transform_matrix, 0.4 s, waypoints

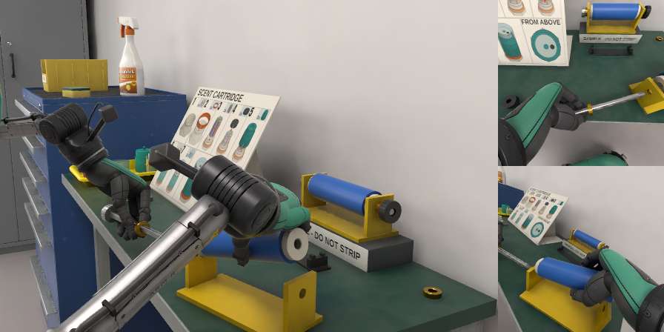R 459 -295 99, 28 46 -84, 91 17 39, 40, tips 16 20 124, 21 77 125, 4 73 125, -12 69 121, -28 71 109. L 444 -12 49, -18 -52 -83, -96 -8 26, 0, tips 15 -41 124, 21 -53 126, 4 -50 124, -12 -47 121, -28 -48 109. Base. Camera 5 -769 342, 67 72 -20, 73 -68 0
right matrix: -0.321 0.905 0.278 0.459 0.871 0.167 0.463 -0.295 0.372 0.391 -0.842 0.099; gripper: 0.040; thumb: 0.016 0.020 0.124; index: 0.021 0.077 0.125; middle: 0.004 0.073 0.125; ring: -0.012 0.069 0.121; little: -0.028 0.071 0.109
left matrix: 0.200 -0.963 -0.182 0.444 -0.848 -0.077 -0.524 -0.012 0.491 0.259 -0.832 0.049; gripper: 0.000; thumb: 0.015 -0.041 0.124; index: 0.021 -0.053 0.126; middle: 0.004 -0.050 0.124; ring: -0.012 -0.047 0.121; little: -0.028 -0.048 0.109
base: 0.000 0.000 0.000

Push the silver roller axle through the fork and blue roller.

right matrix: -0.322 0.905 0.278 0.458 0.871 0.168 0.462 -0.288 0.371 0.391 -0.842 0.089; gripper: 0.026; thumb: 0.018 0.047 0.116; index: 0.020 0.060 0.122; middle: 0.005 0.063 0.122; ring: -0.012 0.068 0.120
left matrix: 0.198 -0.963 -0.182 0.444 -0.848 -0.075 -0.524 -0.012 0.491 0.259 -0.832 0.050; thumb: 0.017 -0.050 0.121; index: 0.020 -0.044 0.123; ring: -0.012 -0.048 0.121
